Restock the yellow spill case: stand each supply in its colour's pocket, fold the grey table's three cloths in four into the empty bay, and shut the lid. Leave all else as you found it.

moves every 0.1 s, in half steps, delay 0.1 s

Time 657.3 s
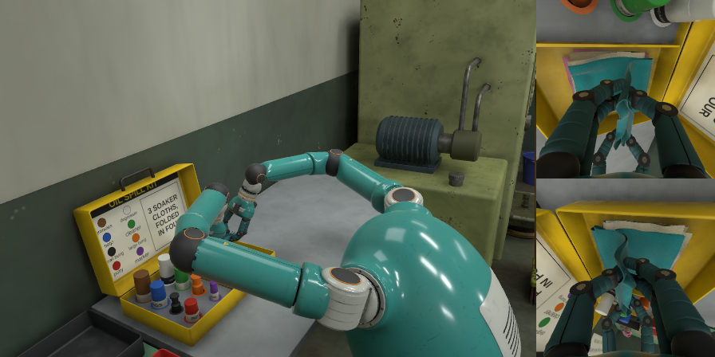C522 R456671558457589487580532450000t500492645i512505648m488502646e549624598 L443672537479594526420468550000t500506646i512494647m488495647e451615446

R514526492496500495500 L513526490496500495500
R514524492496500495500 L514526492498500497500
R512526493 L511526491498500497500
R511524494498500497500 L509522493498500497500
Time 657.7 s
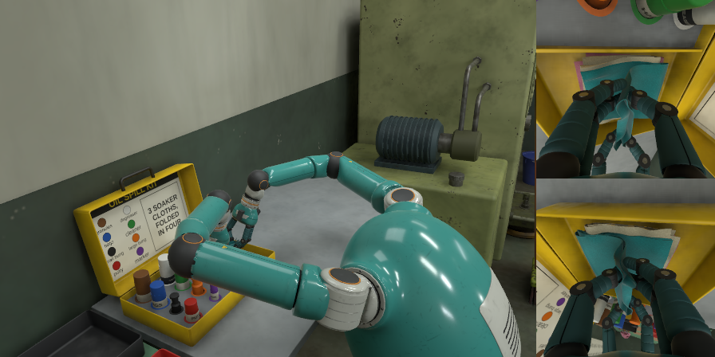C522 R460677556460590485581528449000t500492645i512505648m488502646e550626599 L446677534482595524419472551000t500505646i512494647m488495647e450617446

R511522494 L509520493498500497500
R508516494499500498500 L508516494
R505510496499500498500 L505512496
R502504499
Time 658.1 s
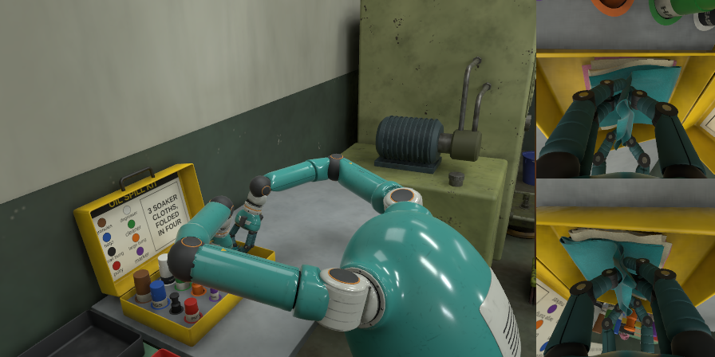C522 R462681555461591484582526449000t500492645i512505648m488502646e550628600 L448681533484596523418474551000t500505646i512494647m488495647e449619446

hold
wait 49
Rt500529482i500475485m500480488 Lt500471480i500523487m500523487
Rt500513492i500491493m500496495 Lt500488491i500508494m500508494
Rt500493499i500510498m500514500 Lt500509498i500491499m500490499
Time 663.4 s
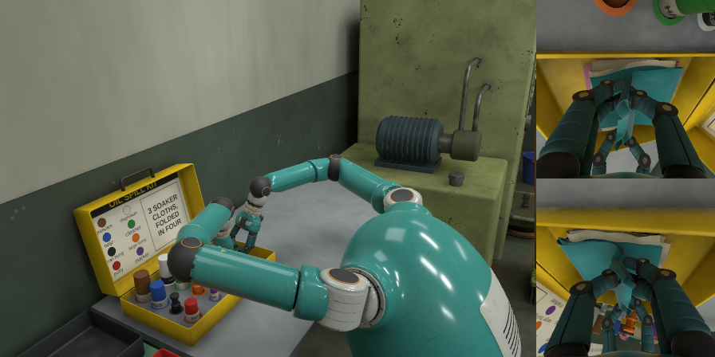C522 R462682555461591484582526449000t500492645i512505648m488503646e550628600 L448682533484596523418474551000t500506646i512494647m488494647e449619446

Rt500485500i500516499m500519501 Lt500517500i500484500m500484500
Rt500482501i500518500m500519501 Lt500519501i500483501m500482501
Rt500489501i500511501m500511501 Lt500512501i500490501m500489501
Rt500497500m500504500 Lt500503500m500496500
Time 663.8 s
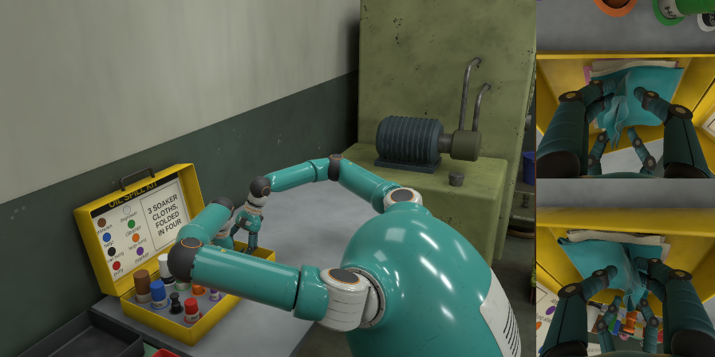C522 R462682555461591484582526449029t500477645i512522647m488522646e550628600 L448682533484596523418474551029t500523645i512478647m488478647e449619446

hold
Rt500501500i500499500 Lm500501500
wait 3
R502498499 L500498500
R502496499 L502494499
R506490498 L506490498
R508486497 L509486495
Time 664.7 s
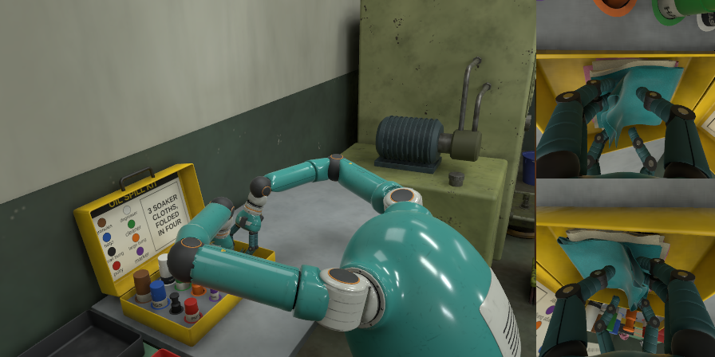C522 R462681555461591484582526449028t500477645i512522647m488522646e551628600 L449681533484596523418474551028t500523645i512478647m488478647e449618445

R511482494 L511482494
R512478493e504496502 L511480491e503482495
R515474490e510482503 L514476489
R518470488 L518468488
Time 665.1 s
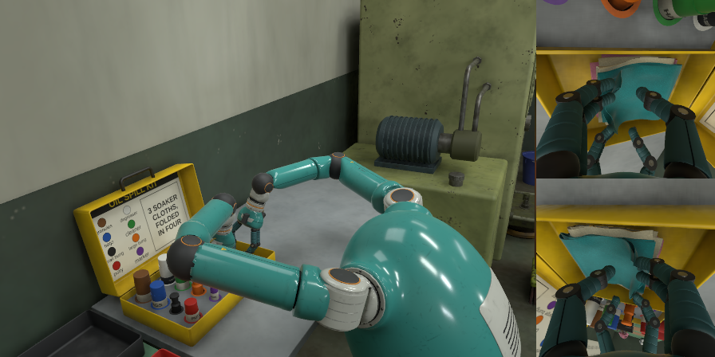C522 R464677553461591484582526449028t500477645i512522647m488522646e552625600 L451677531483596523418474551028t500523645i512478647m488478647e450615444

R524456489504500502500 L523456484501500502500
R528448488507500502500 L525448480502500503500
R533440490508500504500 L524440476502500506500
R538438493508502504500 L523436474503500508500
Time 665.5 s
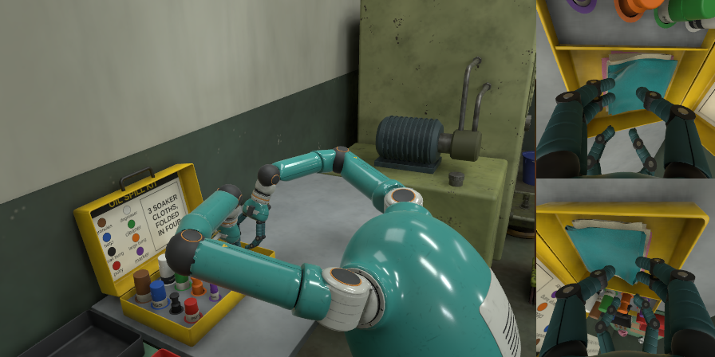C522 R471665550459590488581530450028t500477645i512522647m488522646e556619601 L456665527481595524419471551028t500523645i512478647m488478647e451609440

R540442502508502504500 L522442473503500508500
R540452509508502504500e534466504 L519454472502500506500e511468476
R543458512508502504500 L517458474502500506500
R544458514508502504500 L518456471503498508500
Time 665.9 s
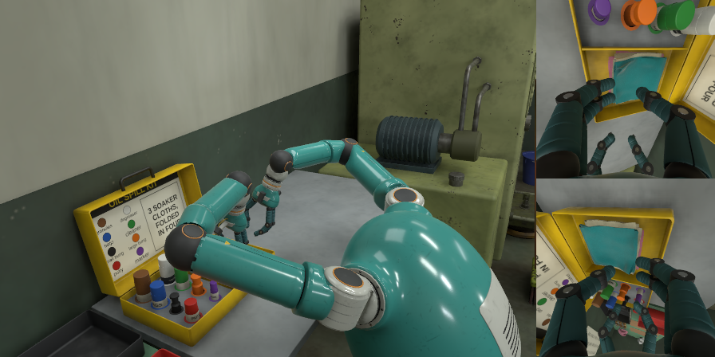C522 R480653552456589494579536450028t500477645i512522647m488522646e564612602 L461653521475593527421465550028t500523645i512478647m488478647e453602434

R543458512508502501500 L518458471503498508500
R539460510508502501500 L515462473502500506500
R527472509 L511472481501500504500
R518484506504500502500 L507482489
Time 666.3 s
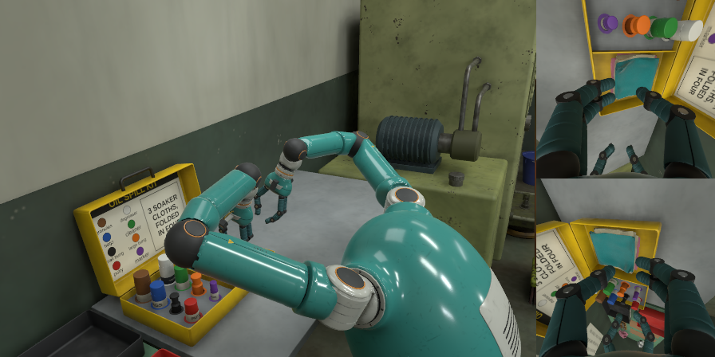C522 R488645554454589500578540451028t500477645i512522647m488522646e571608603 L464646515471591529422460548028t500523645i512478647m488478647e455599429

R508492504 L503492495
L500498497500500500500
hold
hold
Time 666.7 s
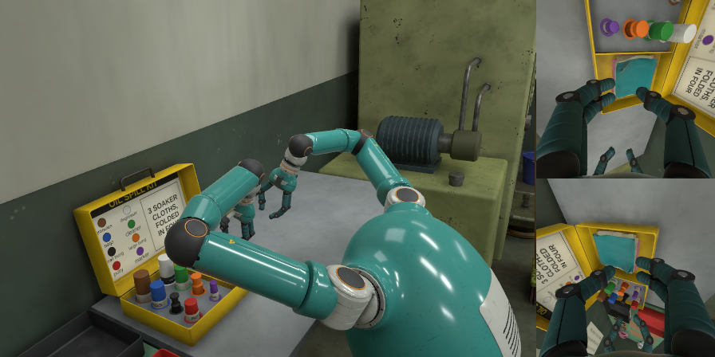C522 R489644555453588501577541452028t500477645i512522647m488522646e572607603 L464644514470591529422459548028t500523645i512478647m488478647e455598428

R505500503 L494492505501500502500
R512498509 L485480507501500504500
R522494515 L474462513502498509500
R530492522 L464448519504498512500
